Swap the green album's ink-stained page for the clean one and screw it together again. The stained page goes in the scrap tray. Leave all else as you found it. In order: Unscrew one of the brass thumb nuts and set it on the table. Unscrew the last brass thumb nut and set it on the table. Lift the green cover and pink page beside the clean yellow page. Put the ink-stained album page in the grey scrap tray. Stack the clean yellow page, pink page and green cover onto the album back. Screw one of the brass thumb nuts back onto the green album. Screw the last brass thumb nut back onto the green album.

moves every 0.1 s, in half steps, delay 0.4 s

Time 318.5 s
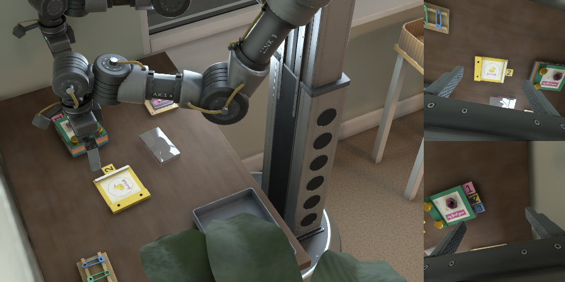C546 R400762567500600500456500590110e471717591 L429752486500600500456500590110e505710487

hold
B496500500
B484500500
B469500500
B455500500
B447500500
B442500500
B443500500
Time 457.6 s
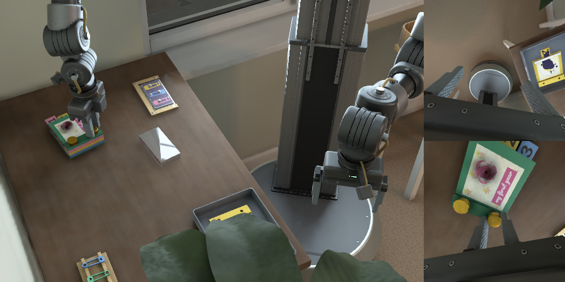C546 R421782531500600500528500596024e419660565 L567752447500600500402500518110e611710509

R500506500500562500500
R500506500500598500500
R500506500500618500500
R500506500500628500500
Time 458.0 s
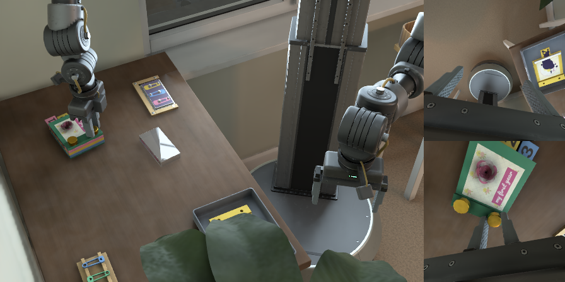C546 R421782531500600500528500596024e419660565 L567752447500600500402500518110e611710509

R500506500500632500500
R500506500500634500500
R500506500500634500500
R500506500500632500500e503510505
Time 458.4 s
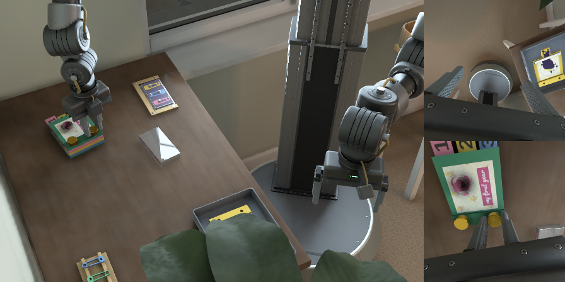C546 R421782531500600500581500558024e419662567 L567752447500600500402500518110e611710510

R500506500500634500500
R500506500500634500500
R500508500500634500500
R500508500500632500500
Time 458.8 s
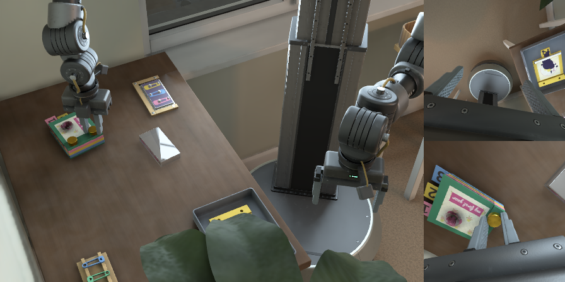C546 R421782531500600500597500474024e420663569 L567752447500600500402500518110e611710510

R500508500500632500500
R500508500500632500500
R500508500500632500500
R500508500500634500500
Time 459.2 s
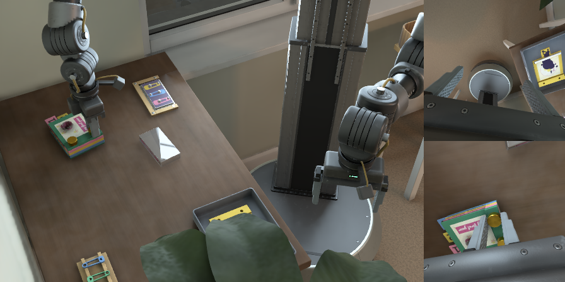C546 R421782531500600500541500409024e420665571 L567752447500600500402500518110e611710509

R500508500500634500500
R500508500500634500500
R500508500499632498500
R500508500499632498500
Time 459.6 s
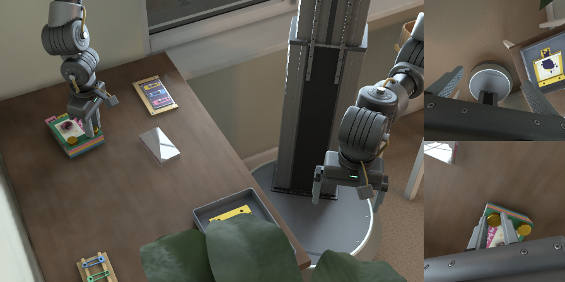C546 R421782531500600500455500410024e422667573 L567752447500600500402500518110e611710509

R500508500500632500500
R500508500500634500500
R500508500499634498500
R500508500499634498500
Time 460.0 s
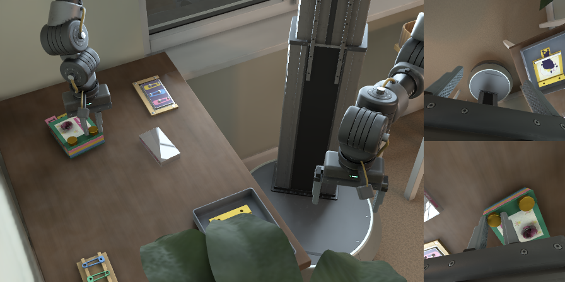C546 R421782531500600500402500478024e423671576 L567752447500600500402500518110e611710509

R500508500500630500500e518524513
R500508500500614500500
R500508500500590500500
R500508500500554500500
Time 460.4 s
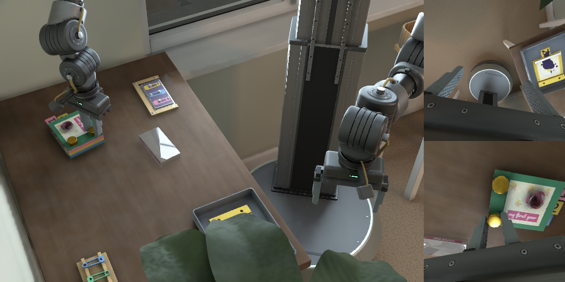C546 R421782531500600500421500562024e426675579 L567752447500600500402500518110e611710509

R500508500500524500500
hold
hold
R500504500
